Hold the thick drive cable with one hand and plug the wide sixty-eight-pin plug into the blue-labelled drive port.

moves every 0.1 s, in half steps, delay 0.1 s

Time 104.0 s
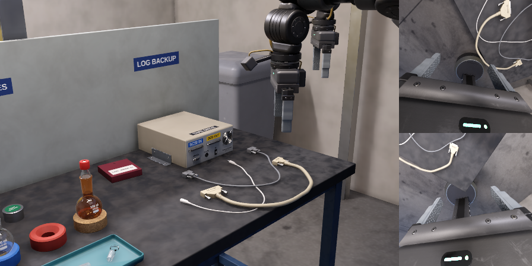C518 R592568599500600500502500600110e618476653 L547577502500600500502500600110e595502465

hold
R500504500 L500502500
R500512500e500512500 L500512500e500512500
R500524500e500526500 L500526500e500526500
R500536500e502538501 L500538500e500538500
R500548500e497544500 L500546500e498546499
R500556500e494550501 L500554500e497550498
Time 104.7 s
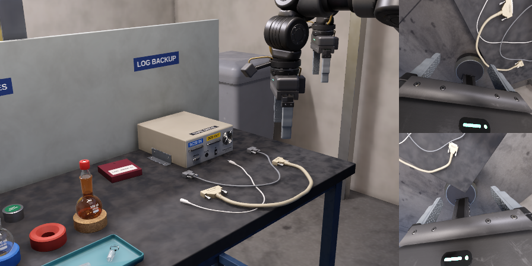C518 R592573599500600500502500600110e618481653 L547582503500600500502500600110e594507465

R500550500e497548500 L500550500e498548499
R500546500e500546500 L500548500e500546500
R502544501e500546500 L502544501e500546500
R502542501e502544501 L503542500e500542500
R500542500e502542501 L500540500e500542500
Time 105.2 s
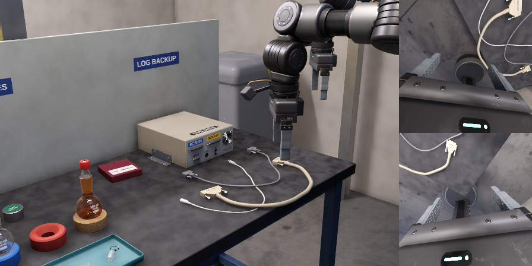C518 R592586599500600500502500600110e617493653 L547595503500600500502500600110e594519464

R500544500e500542500 L500542500e500544500
R500544500e498542499 L500544500e500544500
R500540500e500542500 L500542500e500542500
R501538498e503542500 L500540500e502540501
R501542498e502544501 L500542500e500544500
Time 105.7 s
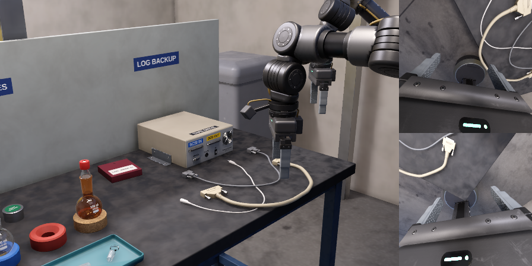C518 R592597599500600500502500600110e617504653 L547606502500600500502500600110e594530464

R500546500e500546500 L501546498e500546500
R500546500e500546500 L500546500e500546500
R500542500e503544500 L500542500e502542501
R502534501e507540500 L500532500e503538502
R502520501e507526500 L500520500e502526501
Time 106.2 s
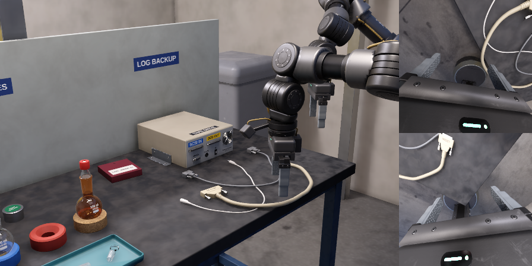C518 R592608599500600500502500600110e617515653 L547617502500600500502500600110e594541464

R500508500 L502508501
hold
hold
hold
hold
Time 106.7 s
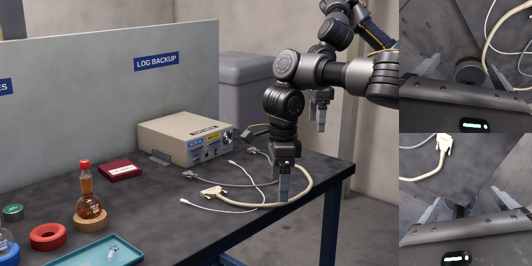C518 R592611599500600500502500600110e618519653 L548619503500600500502500600110e595544465

R500502497500502500460 L496500502502502501478
R495506484500516500460 L477502518504510508500e501492508
R485510469500530500460 L455506534508518516500e502488514
R481514461500538500460 L445508544511524523500e499492514
R483516463500540500460 L444506543512524524500
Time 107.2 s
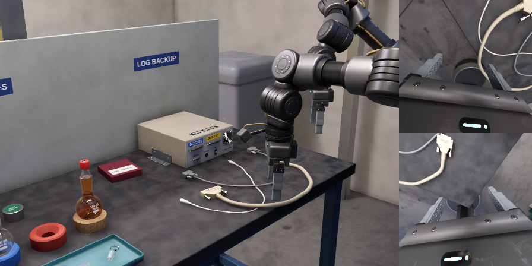C518 R591612596500600500512500599092e616519650 L543620506495600503508497600094e595543466

R484514464500540500460 L448504541512526524500
R483514465500538500464 L451504541511526523500
R483514465500538500500 L452506542511526523500
R484514468499538502500 L453506540512524524500
R485516469499540502500 L453504537512524524500
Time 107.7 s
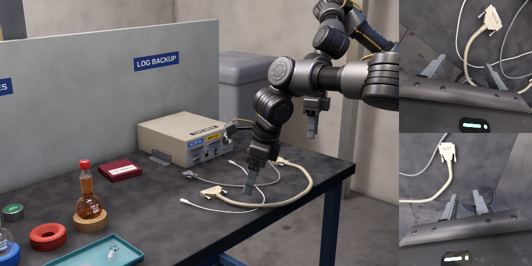C518 R586615587500600500545499589034e609523641 L530621517478596516531492595088e593546467

R487516471500540500500 L458504534512524524500
R488516472500540500500 L460504535512526524500
R487514473500538500500 L462506532514526522500
R489514475499538502500 L465504531512524521500
R489516475500540500500 L468504531511524523500
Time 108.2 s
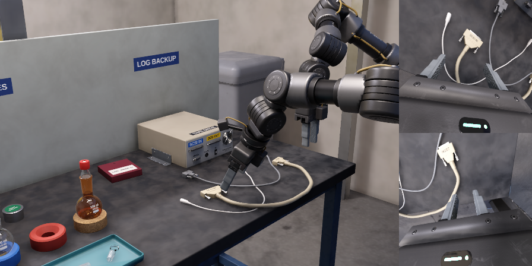C518 R583619580500600500573500569034e605527634 L520623526465588532553490584088e592552465

R489516477500540500500 L469502529512524524500e497522488
R490516480500538500500 L471504526512524524500
R491516481499538502500e490510480 L472504524512524521500
R491516481499538502500 L475504524512526521500
R493516482500538500500 L478504524511526523500
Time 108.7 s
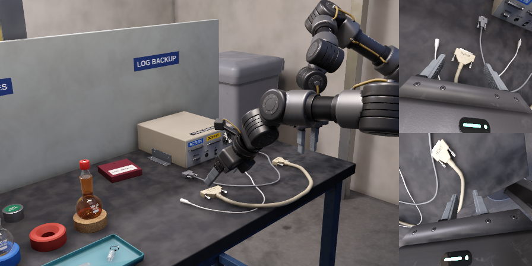C518 R580623574500600500592500540034e601531629 L512624533458577548571494570088e590559462

R493516485500536500500 L480504520511522523500
R496510492500524500500 L488502513508514513500
R500504497 L495500504504506505500
hold
hold
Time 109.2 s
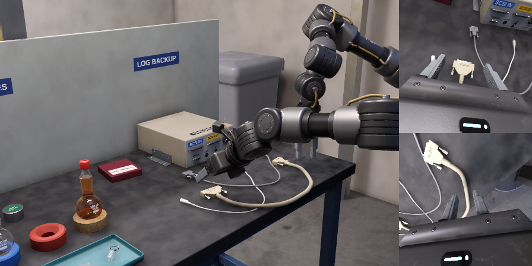C518 R579626571500600500599500516034e599534626 L508625537457567560581500558088e590565460

hold
R497524508 L498524506
R497548515 L495548514503500500500
R498556516 L495556514
R499546509 L495546506
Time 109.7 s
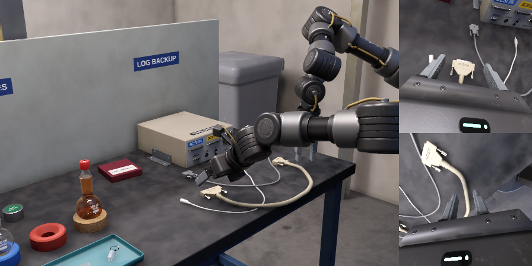C518 R579631573500600500599500517034e597537627 L507629539457567561581500558088e589568461

R500532503 L500532500
R502522501 L503524500
R502512501
R500504500 L499504502
hold
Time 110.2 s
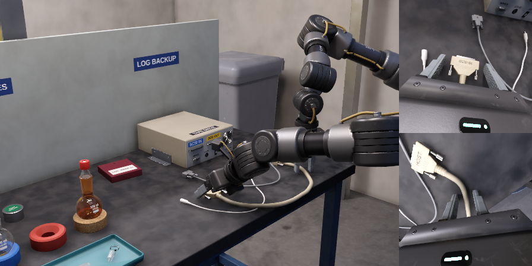C518 R578639574500600500599500517034e595542627 L507637539457566561581499558088e588574462

hold
hold
R500500500500502500473 L500500500500500500460
L500500500500500500460
L500500500500500500460
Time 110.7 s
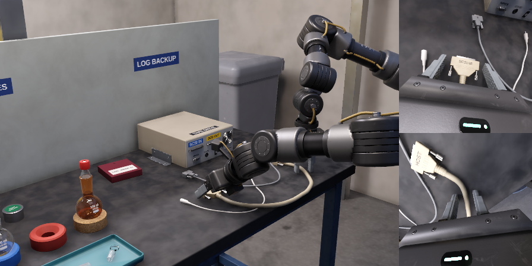C518 R578639574500600500599500516034e595542627 L507637539457566561581499558077e588574462

L501500498500500500460
L500500500500500500490
L500500500500500500490
R499488502 L500486503500500500490
R499468504500500500496 L502460504
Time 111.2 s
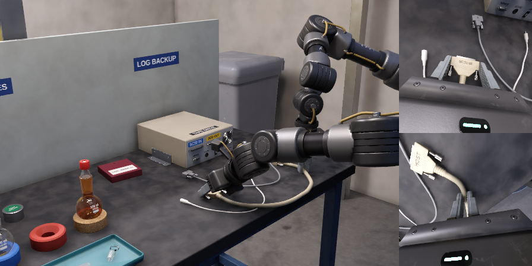C518 R578639574500600500599500516010e595542627 L507637539457566561581499558063e588574462

R497450520500498500500 L501436516e502454511
R498444543500496500500 L502428534500498500500
R494450565500494500500 L504440552497494500500
R492466583500492500500 L503460564497492500500
R491482590500492500500e529482573 L501480570500490500500
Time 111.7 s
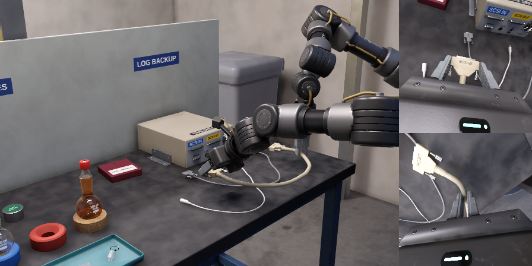C518 R577627584500600500598500519010e599535635 L507623547455567560580500560063e588565466

R492490593500492500500 L500492572500490500500
R492494593500492500500 L501498573500492500500
R489498593502492501500 L503502571500492500500
R488502595502492501500 L500504572500492500500
R487502589500490500500 L495506571499492502500e495504571
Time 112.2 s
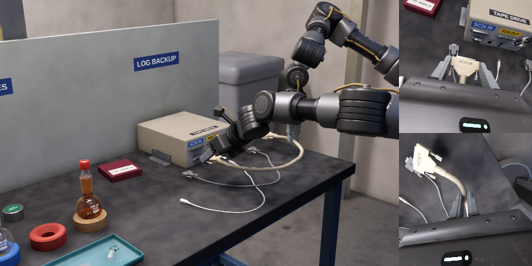C518 R575626607499600500597501526010e607533654 L508622565451567556575500566063e586565480

R484502580500492500500 L493508564499492502500e498504570
R482504566 L490506555
R479504549503498500500 L485504541
R478500534 L479502529
R482498521 L481500519
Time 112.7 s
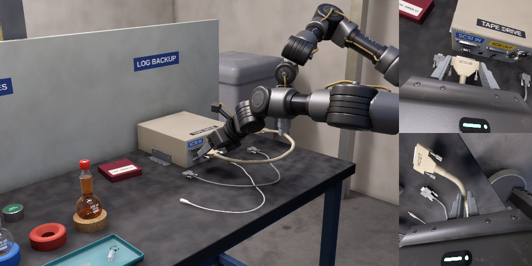C518 R571627625500600500595500530010e612536666 L505624580448567553572501569063e585567497

L491498509
hold
L501498498
R500498497
hold
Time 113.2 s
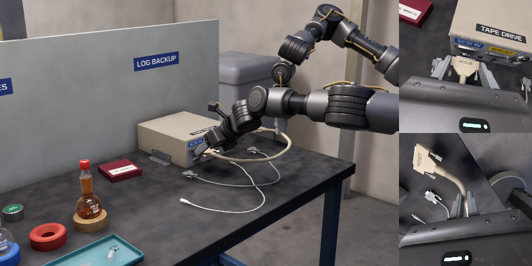C518 R569626627500600500595500530010e612536666 L503623581448566554572501569063e586568502

R500500500
hold
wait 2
R498498503 L496500505501498498500
R494498505 L491500509
R491500509 L492500511
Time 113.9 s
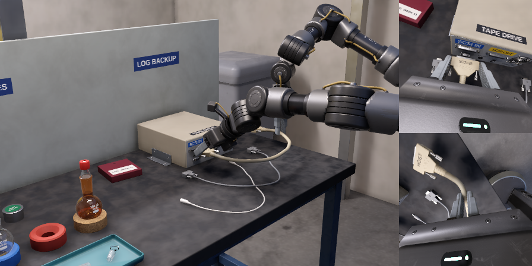C518 R568626627500600500595500530010e612536666 L502624582448567554572500570063e586568503

R491500509 L490498510
R491500509 L491498509
R491498509 L491498509
R491498509 L492498507500498500500
R491498509 L492498507
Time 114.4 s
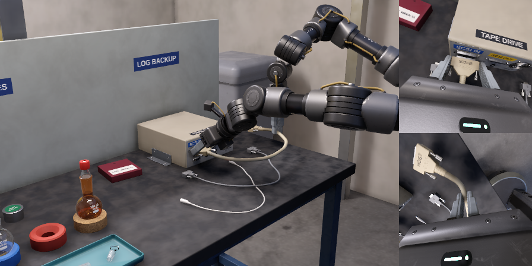C518 R566627629500600500595500530010e612537666 L500624584448567553572500570063e586570509

R492500507 L494498508
R492500507 L492500507
R494500505 L491500509
L490500510
L488500513
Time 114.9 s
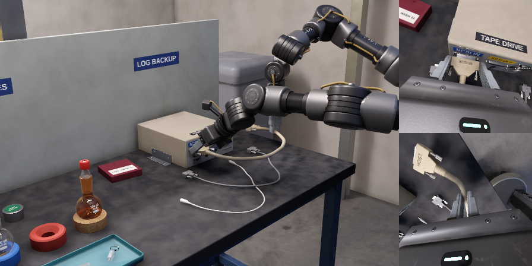C518 R564626631500600500595500530010e611537666 L499623585448567553571499570063e587571513

L484500515
L483500517
L481500519
L481500519
hold
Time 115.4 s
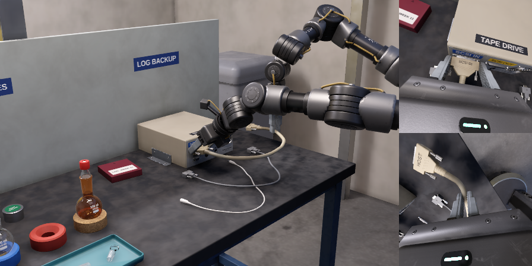C518 R565626630500600500595500530010e611537666 L498623586449569552571499570063e589573520

hold
R496504502498498499500 L485500517
hold
R495520504 L488502513
R495546504 L494502505
R496562502e482546511 L499502502
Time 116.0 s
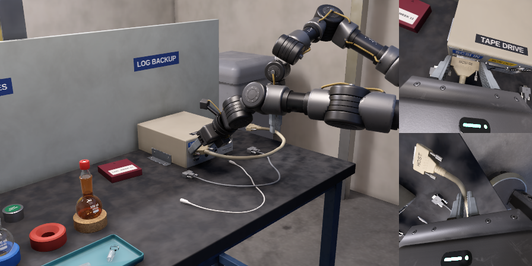C518 R565627630500600500595500531010e611538666 L498623586449569552571499570063e589573520

R499558502 L505502496
R502538501 L508502496
R502516501 L508502496
R501502496 L509500494
L508500493
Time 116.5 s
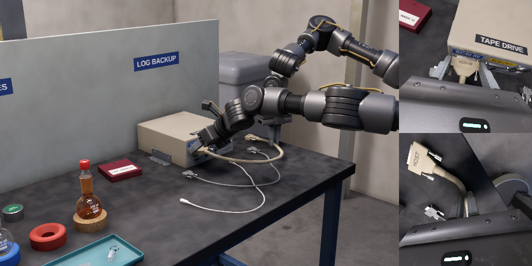C518 R564639631500600500595500531010e608546668 L498624586447566554571500570063e587571512

hold
hold
hold
R503494500
R506494499
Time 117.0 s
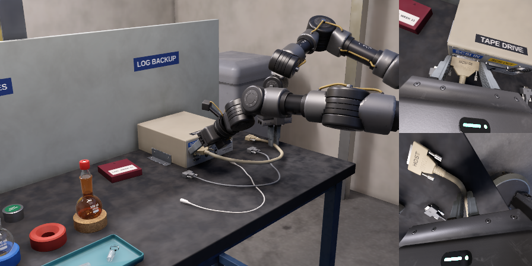C518 R564639631500600500595500531010e608546668 L498624586447566554571500570063e587572512

hold
hold
hold
L502496497500500500500
hold
hold
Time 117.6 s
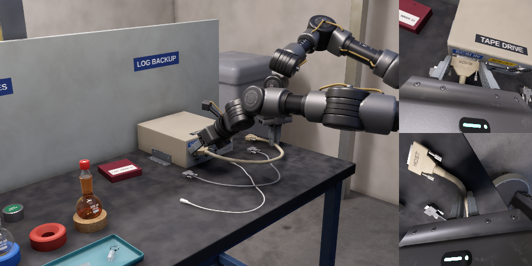C518 R564638631500600500595500531010e608545668 L498624586447565554571500570063e587572512

hold
L501498498
hold
hold
hold
R500498500500500500518 L501498498500500500517
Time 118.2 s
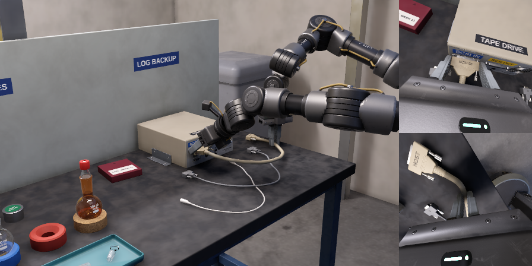C518 R564638631500600500595500531010e608545668 L498624586447565554571500570063e587572513

hold
hold
hold
L502500501
hold
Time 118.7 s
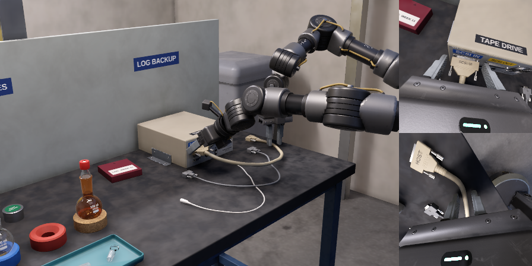C518 R564638631500600500595500531028e608545668 L498623586447565554571500570080e587572512

R500496500 L504496498
R500478500 L517482483498500499500
R501452498 L532462466
R501422498 L540432455
R504404498 L542414456
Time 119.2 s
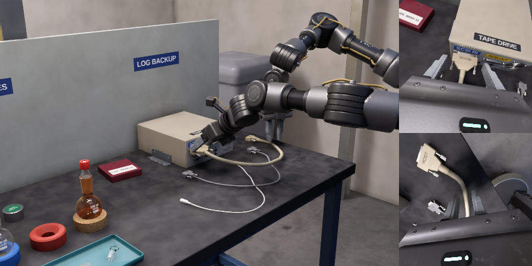C518 R564632631500600499595500531028e609543668 L502619582447566553571500571080e586568505

R501402498 L535410466
R500418500 L526422477500502497500e515440466
R499452502 L514454488
hold
L500502500
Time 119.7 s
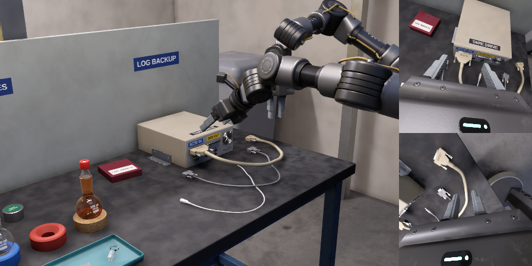C518 R565613631500600499595500531028e615532666 L509601575448566553571500570080e588553492

hold
hold
R503498500
hold
L500500500
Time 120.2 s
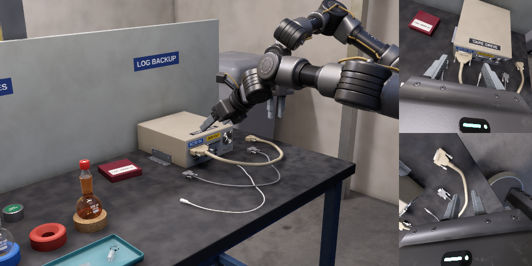C518 R565613631500600500595500531028e615532666 L509601575448567553571500570080e588553492

hold
L503498500
hold
hold
L500500500
hold
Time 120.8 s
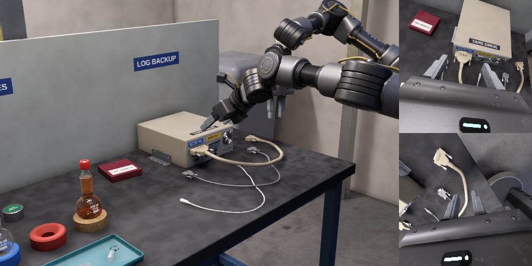C518 R565613631500600500595500531028e615532666 L509601575448567553571500570080e588553492

hold
hold
hold
hold
hold
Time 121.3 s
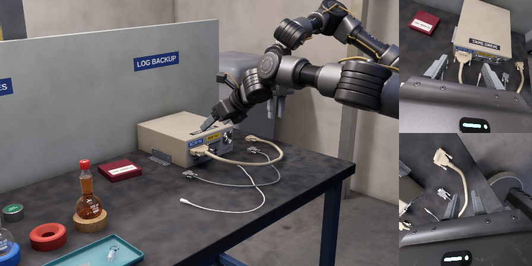C518 R565613631500600500595500531028e615532666 L509601575448567553571499570080e588553492

done
